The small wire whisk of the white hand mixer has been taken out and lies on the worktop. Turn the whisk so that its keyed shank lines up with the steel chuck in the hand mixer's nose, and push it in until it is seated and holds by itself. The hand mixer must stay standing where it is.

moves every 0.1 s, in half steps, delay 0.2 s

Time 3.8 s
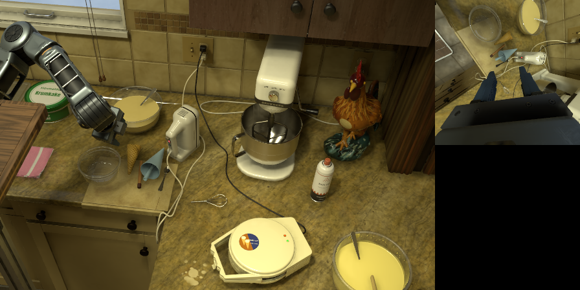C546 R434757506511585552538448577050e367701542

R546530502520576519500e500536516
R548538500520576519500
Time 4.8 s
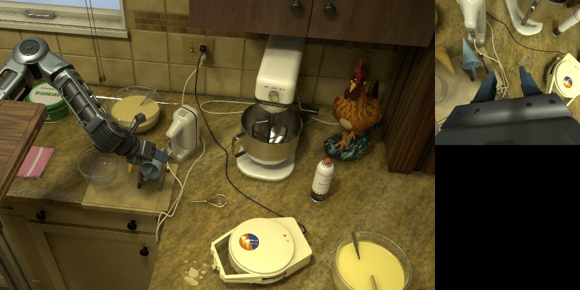C546 R462787507553578534581465453050e369718548

R559588499520578519500e525524493
R555586499520576517500e534522488
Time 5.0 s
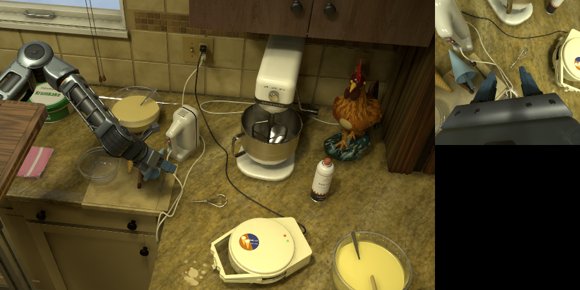C546 R469797507556579524567475430050e370722549

R553582499518572516500
R545572498516564514500
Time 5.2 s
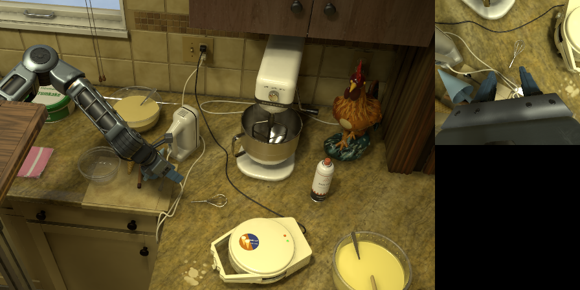C546 R475806507556582514545484412050e373725548

R538558499515552512500
R526540499511538509500
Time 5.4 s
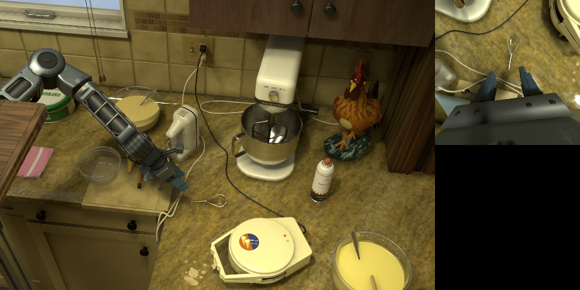C546 R480816507554584506522492403050e377726546

R518526500507526507500
R508512499504514502500
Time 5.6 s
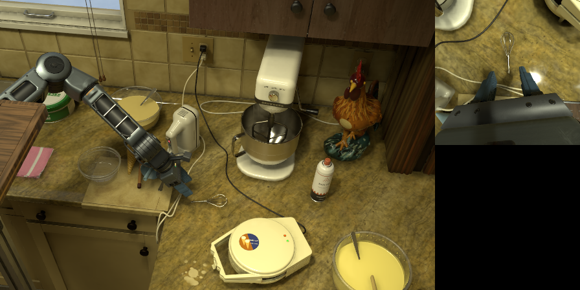C546 R484822507551586501505498400050e382728544

hold
R498498498
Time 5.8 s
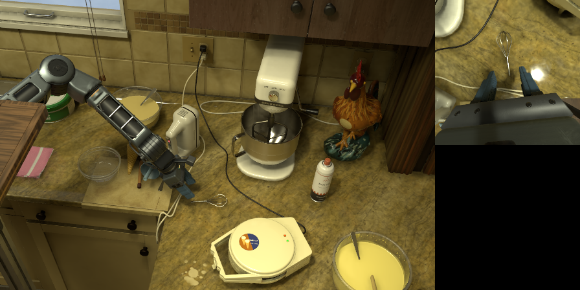C546 R485824507549587498497500400050e384729542

hold
hold
hold
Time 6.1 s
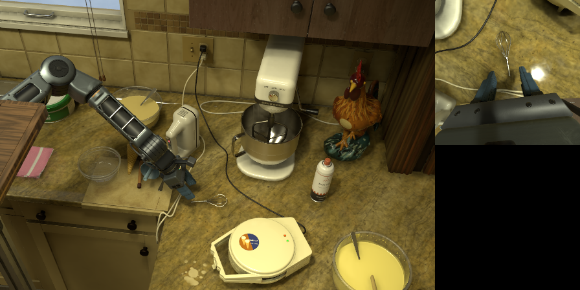C546 R485825507549587498496500400050e385730542

hold
R496494498
hold
R496494498
hold
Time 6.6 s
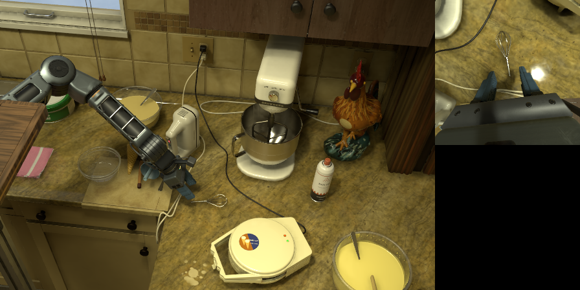C546 R485825507549587498496500400050e384730542

hold
R502506498
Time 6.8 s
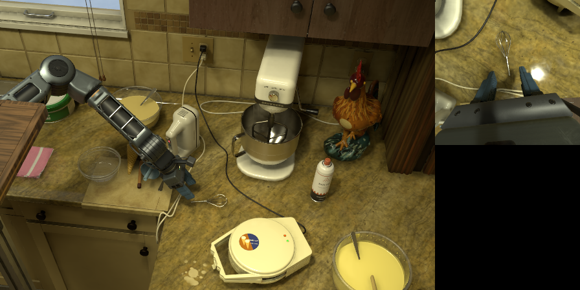C546 R485824506549587498496500400050e384730542

R508516499
R514532498e519524490
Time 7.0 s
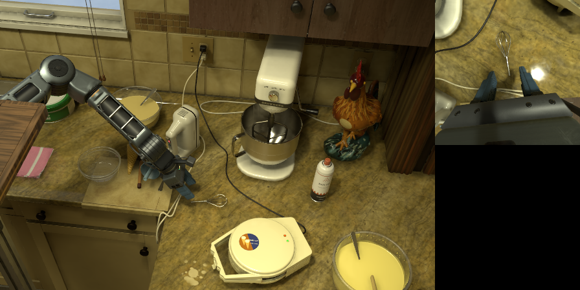C546 R485824507549587498496500400050e384730542

R518544498500502502500e524530487
R518546500
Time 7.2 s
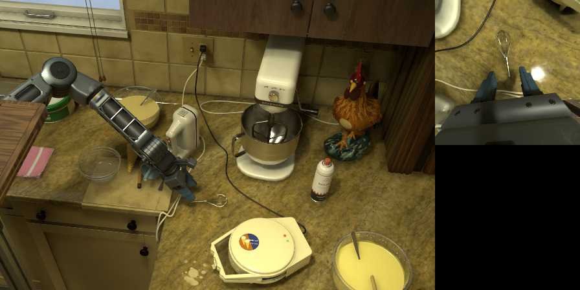C546 R486827506549587498496500400050e385731542

R516540500
R514528500
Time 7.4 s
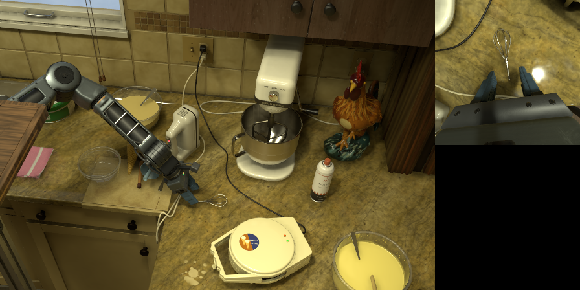C546 R488833506548588497495500400050e388734540

R510518497
R506510497
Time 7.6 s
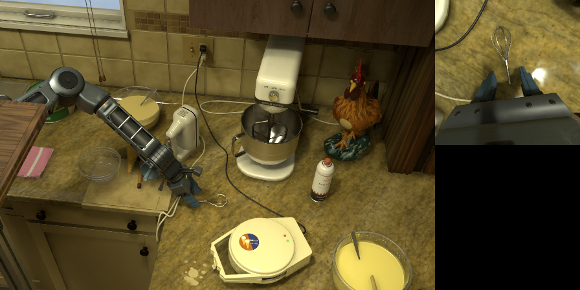C546 R490837507548588497495500400050e390738539

R504506499
hold
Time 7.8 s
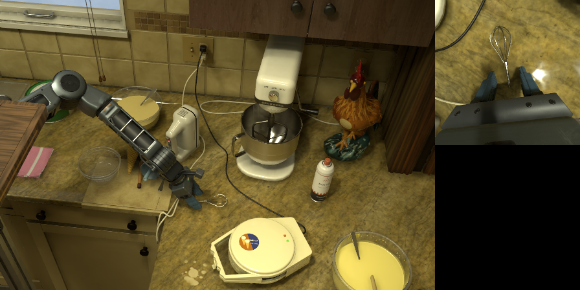C546 R491839506548588497495500400050e391741538

hold
R498498500500500498460
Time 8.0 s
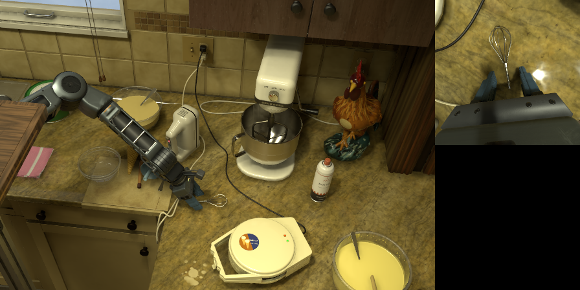C546 R492840506548588497495500400050e391742538

R500498500500500498460
R500498500502500500460
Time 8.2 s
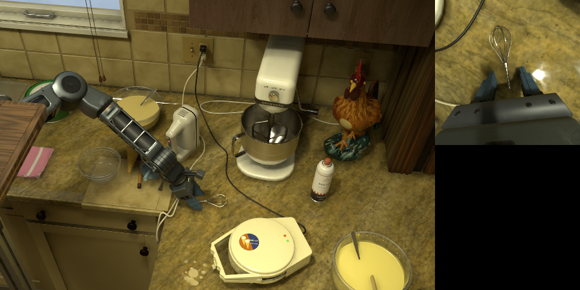C546 R492840506548588497495499400050e391742538

hold
hold
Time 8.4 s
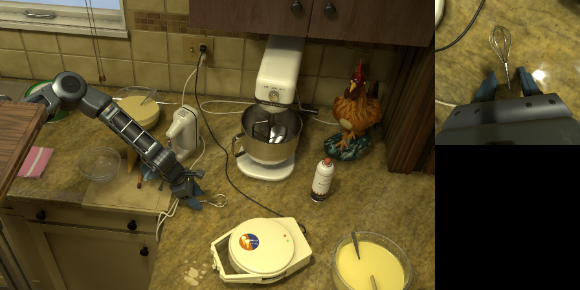C546 R492840506549587497495499400050e391742538

R500498502502498500460
hold
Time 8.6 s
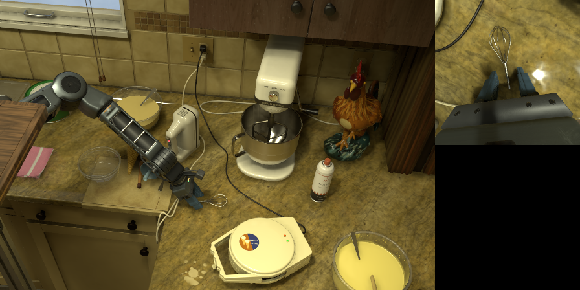C546 R492840506548588497495499400037e391742538

hold
hold
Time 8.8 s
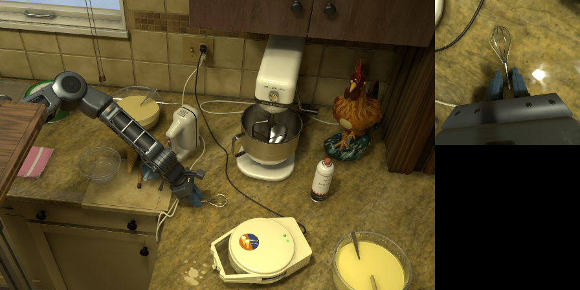C546 R492840506548588497495499400019e391742538

R498498500500500498500
hold
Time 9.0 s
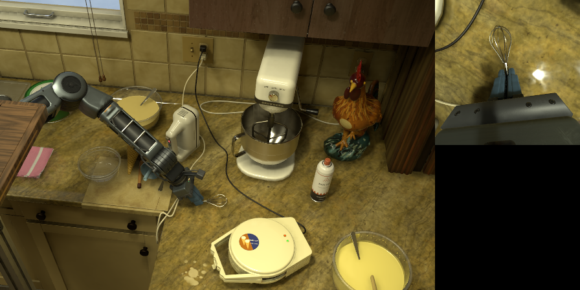C546 R492840506548588497495500400006e392742538

hold
hold
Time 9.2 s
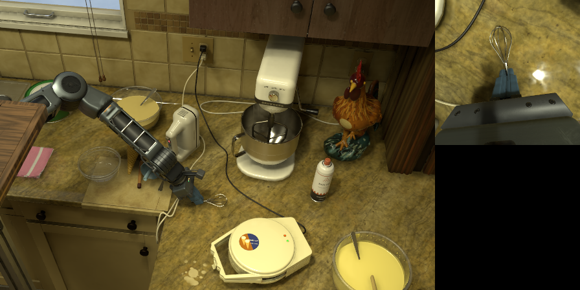C546 R492840507549587497495500400005e391742538

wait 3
R498488500
R496474501
R493450505500498500500e491464505
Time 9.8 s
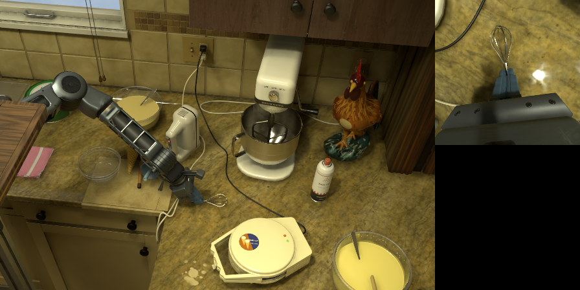C546 R492840507549587497495500400005e391742538

R491432511500494502500e485448506
R486414518500488502500e479436507
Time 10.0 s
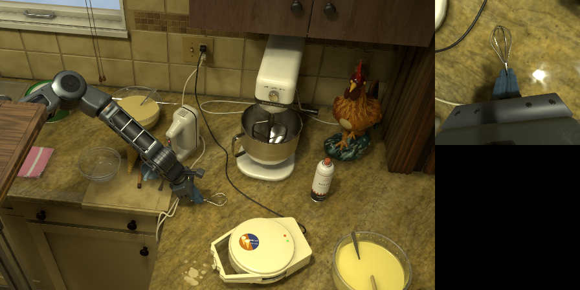C546 R492838507549587498495500400005e391740539

R481404526498482502500e470434510
R475396537498476504500e465428510
